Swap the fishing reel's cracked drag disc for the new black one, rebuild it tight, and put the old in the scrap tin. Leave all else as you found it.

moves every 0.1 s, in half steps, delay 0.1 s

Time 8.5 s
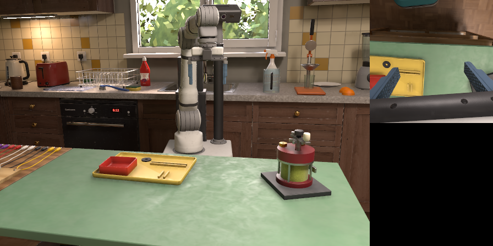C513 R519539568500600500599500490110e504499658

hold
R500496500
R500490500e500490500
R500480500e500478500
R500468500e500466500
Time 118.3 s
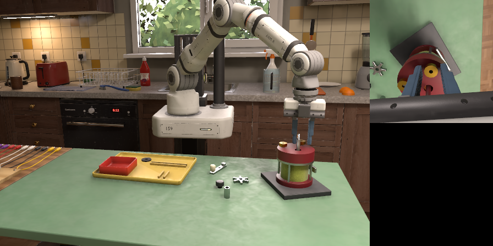C513 R585575498500600500586500450030e539478569

R500500500500616500470
R500500500498576501500
hold
R500498500500504500500
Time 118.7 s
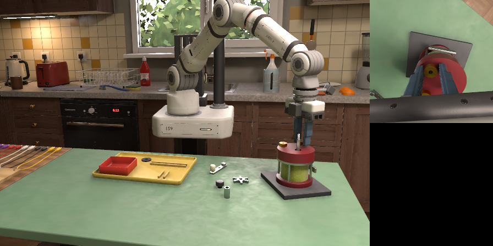C513 R584575498500600500538500407021e539478569

hold
hold
R502498499499492498500
R502498499499450498500
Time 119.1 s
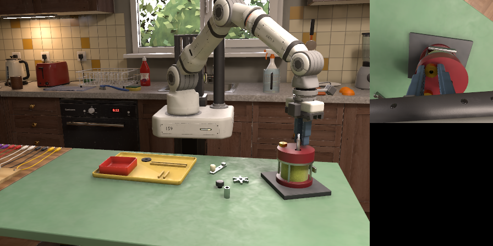C513 R584575498500600500538500407020e539478569

R502498499500404500500
R502498499500378500500
R500498500499372498500
R500498500500372500500
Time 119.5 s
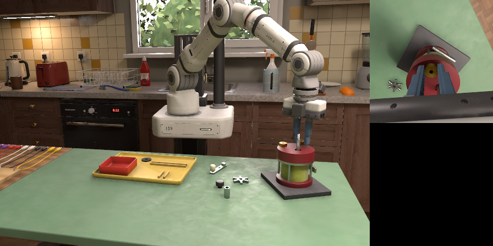C513 R584575498500600500580500440020e539478569

R500498500502372499500
R500498500502372499500
R500498500500372500500
R500498500500372500500
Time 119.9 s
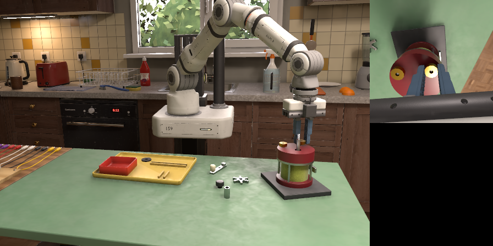C513 R585575498500600500594500535020e539477569

R500498500500372500500
R500498500500372500500
R500498500500372500500
R500498500500372500500
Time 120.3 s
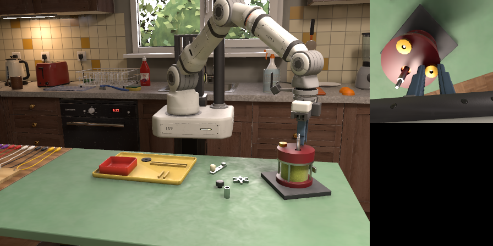C513 R585575498500600500531500595020e539477569

R500498500502372499500
R500498500502372499500
R499500498500372500500
R499500498500374500500
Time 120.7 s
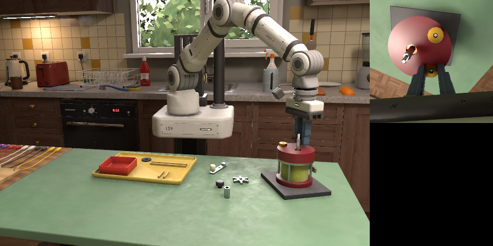C513 R585575498500600500445500584020e539477569

R500498500500382500500
R500496500500422500500
R500492500500466500500
hold
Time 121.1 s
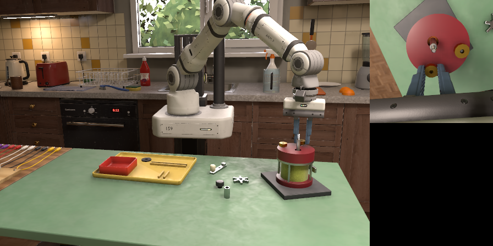C513 R585575498500600500405500531020e539477569

hold
hold
R500478500
R499454498500506500500
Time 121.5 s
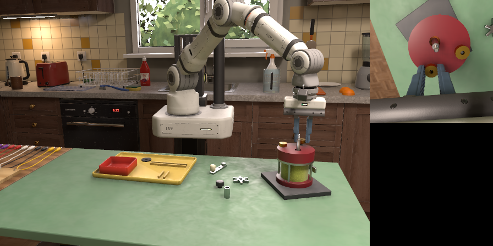C513 R585573498500600500405500530020e539477570

R489428490500530500500
R474424481500556500500
R449440461500574500500
R428464446500582500500
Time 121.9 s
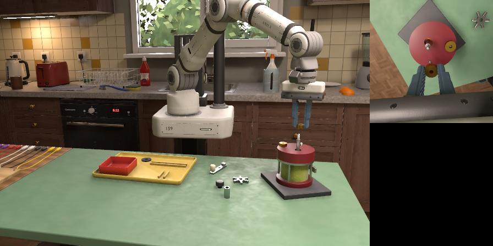C513 R579559494500600500420500560020e534473571

R409496432500590500500
R400522426500596500500
R400542426501600502500
R404556428501600502500
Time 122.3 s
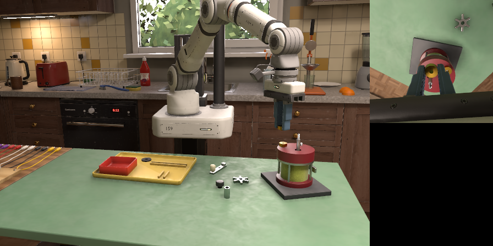C513 R560562480501600500473500596020e526477562

R409568432498600501500
R413576435498602501500
R422586441498602501500
R432598449498602501500
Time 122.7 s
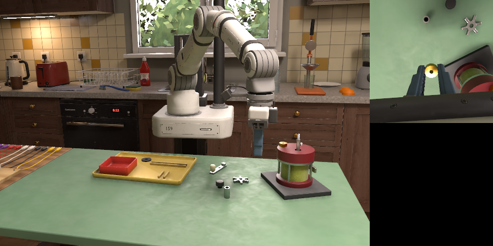C513 R543577467500600500543499590020e519489552

R449610461498598501500
R464610473500590500500
R482594487500558500500
R493570497
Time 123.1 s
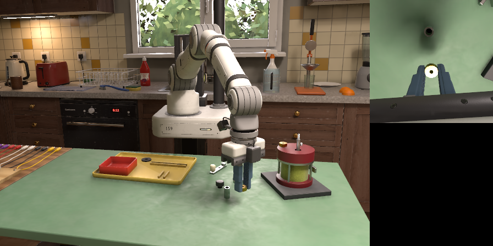C513 R534599461500600501586499551020e517503544

R499542503498504501500
R501526502
R500512500
hold
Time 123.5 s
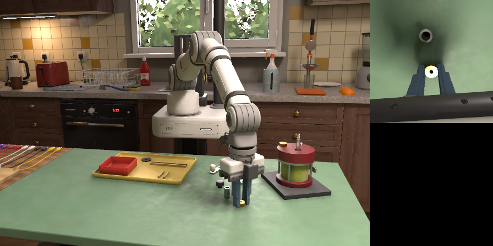C513 R534605461500600500587500549020e517506543

hold
R500504500500500500510
hold
hold
R500502500
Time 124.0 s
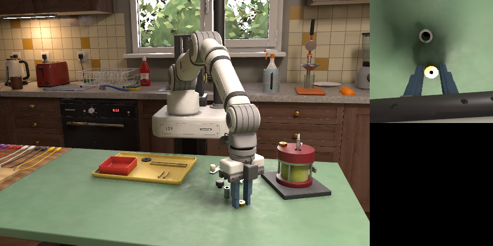C513 R534606461500600500587500549030e517506542

hold
hold
R500486500
R501468502500506500500
R507436507500542500500
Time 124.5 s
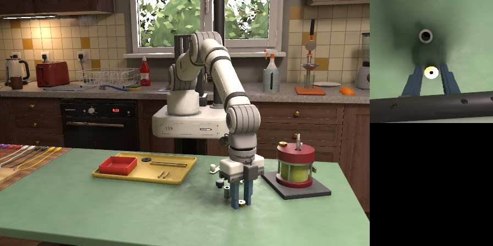C513 R534604461500600500587500549030e517505543

R518410517500584500500
R535396532500610500500
R549400547500618500500
R560412561500620500500
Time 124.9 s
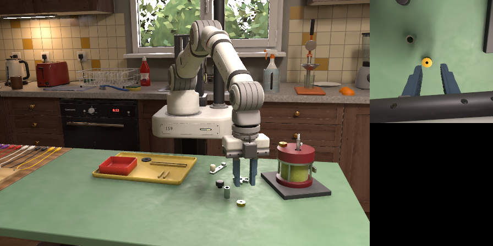C513 R539587465500600500600500493030e519491550

R566422567500622500500
R574432574500622500500
R577440576500620500500
R580448577502620499500
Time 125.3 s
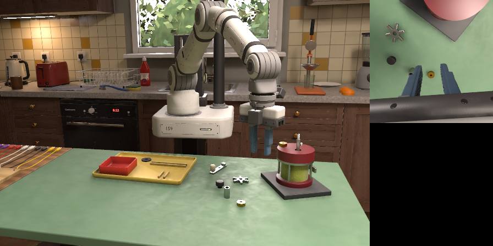C513 R553571479500600499561499421030e525477562

R577454576502618499500
R566464567500600500500
R552474552500576500500
R530488528500544500500
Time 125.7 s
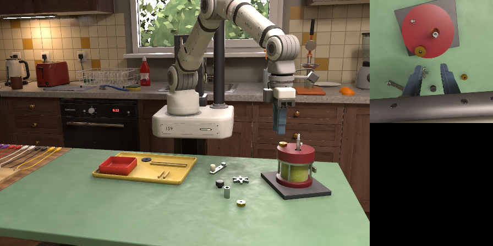C513 R568563494500600499490499400030e529470572

R511496510502518499500
R500500500
hold
hold
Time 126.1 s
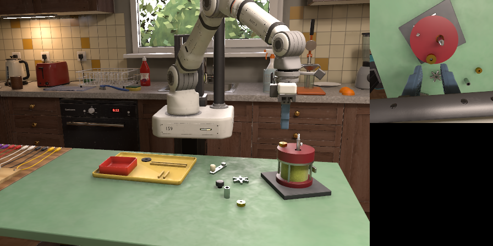C513 R570562496500600500477500403030e530469572

hold
R500526500
R500550500
R500564500
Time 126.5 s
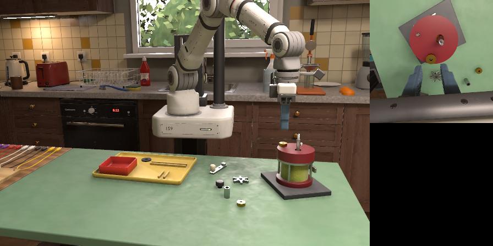C513 R570565496500600500477500403030e530471571

R500558500
R499540503
R499522503
R500508500
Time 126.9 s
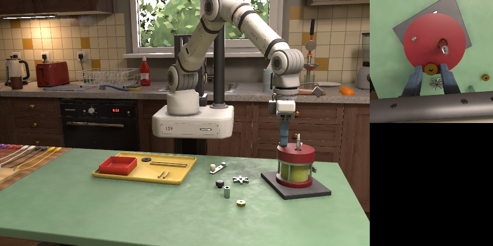C513 R570575496500600500477500403030e532474569

hold
hold
R500500500500500500470
hold
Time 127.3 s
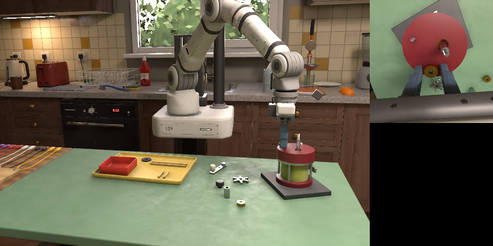C513 R570576496500600500477500403030e532474568

hold
hold
hold
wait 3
R500498500500452500500
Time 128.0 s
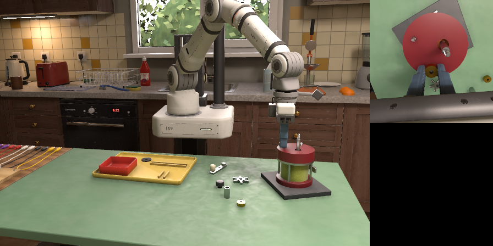C513 R570576496500600500477500403020e532474568

R500498500500404500500
R500498500500376500500
R500498500500376500500
R500498500500376500500
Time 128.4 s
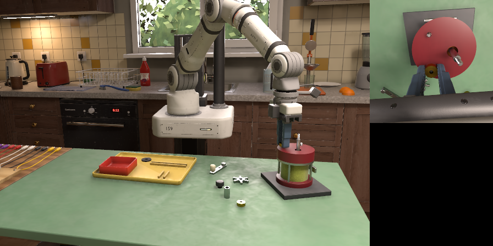C513 R570576496500600500540500408020e532474568

R500498500500376500500
R500498500500374500500
R500498500500374500500
R500498500502374499500
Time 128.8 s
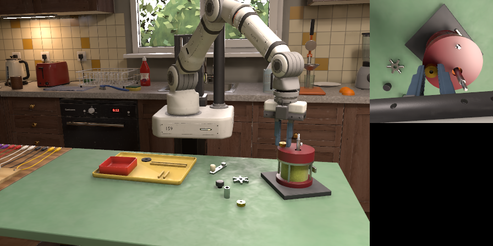C513 R570576496500600500596500472020e532474569

R500498500502376499500
R500498500500376500500
R500498500500376500500
R500498500500374500500
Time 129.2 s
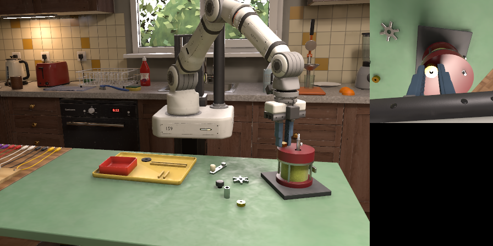C513 R570576496500600500583500555020e532474568

R500498500500374500500
R500498500500374500500
R500498500502376499500
R500498500502376499500
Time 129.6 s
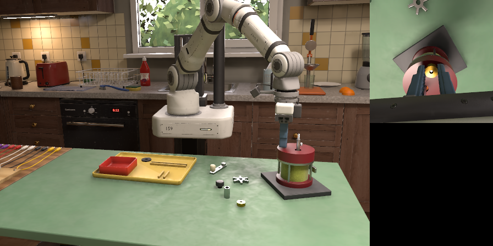C513 R570576496500600500510500599020e532474568

R500498500502376499500
R500498500500374500500
R500498500500374500500
R500498500500374500500
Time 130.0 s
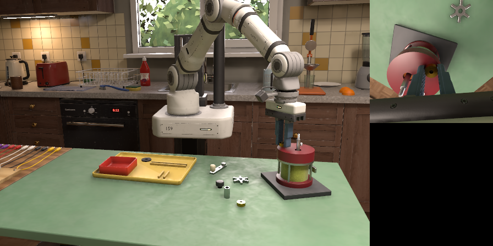C513 R570576496500600500431500572020e532474568

R500498500500376500500
R500498500500376500500
R500498500502384499500
R500498500502422499500
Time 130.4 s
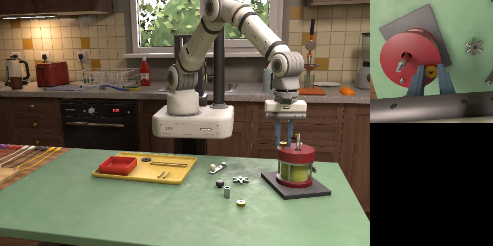C513 R570576496500600500400500494020e532474569

hold
R500498500500494500500
hold
R500498500500500500510
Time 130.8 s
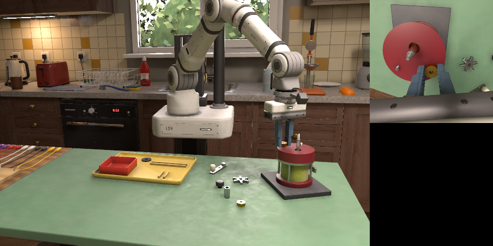C513 R570576496500600500405500470020e532474568

hold
hold
R500500500
R500500500500508500500
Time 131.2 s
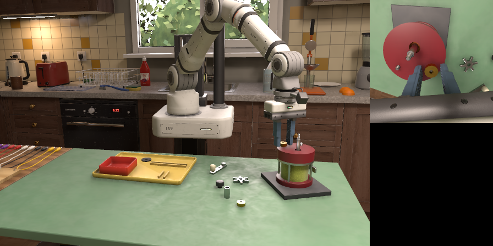C513 R570576496500600500405500470030e532474568

R500500500500548500500
R500500500500590500500
R500500500500614500500
R500500500500620500500
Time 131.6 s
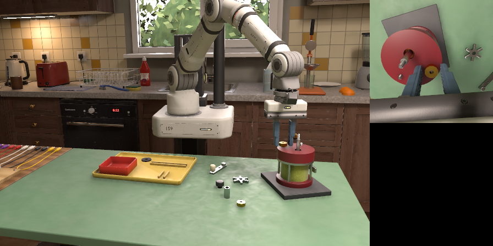C513 R570576496500600500402500521030e532474568

R500500500498622501500
R500500500498622501500
R501500502500620500500
R500500500500620500500
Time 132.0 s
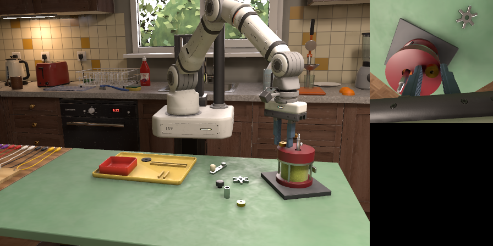C513 R570576496500600499451501587030e532474568

R498498501500620500500
R500500500500622500500
R500500500500622500500
R500500500500620500500
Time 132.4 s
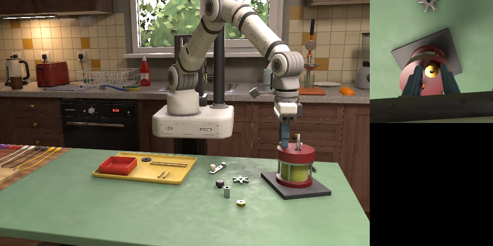C513 R570576496500600500533500594030e532474568

R500498500500620500500
R499498503500620500500
R500500500500622500500
R500500500500622500500
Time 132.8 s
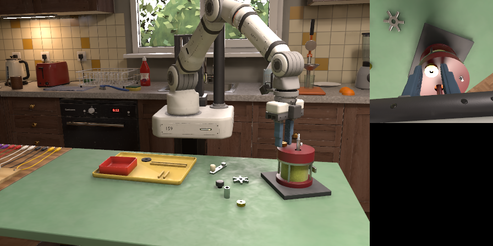C513 R570576496500600500588500548030e532474568

R500500500500620500500
R500500500500620500500
R500500500500620500500
R500500500500622500500
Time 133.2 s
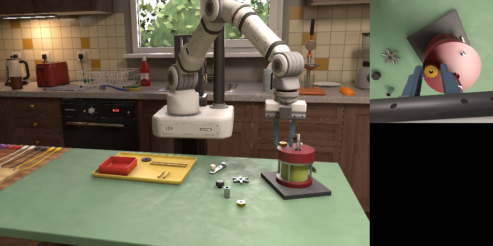C513 R570576496500600500590500456030e532474568

R500498500500622500500
R500498500500620500500
R500500500500620500500
R500500500498620501500
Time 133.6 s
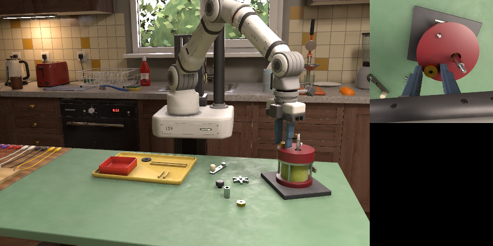C513 R570576496500600500527500404030e532474568

R500500500498622501500
R501498502500614500470
R499498503500574500500
R500498500500530500500
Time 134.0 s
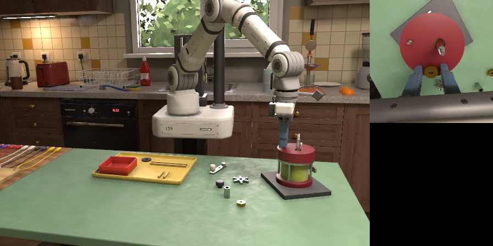C513 R570576496500600500455500411030e532474568

R500500500
hold
hold
R500500500500492500500
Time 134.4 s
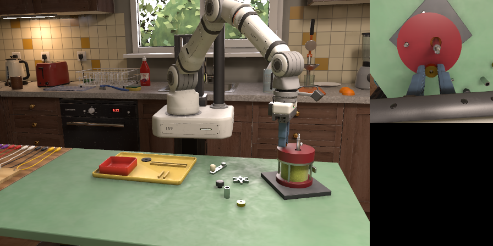C513 R570576496500600500453500412020e532474568

R500500500500452500500
R500500500500410500500
R500500500500384500500
R500500500500380500500
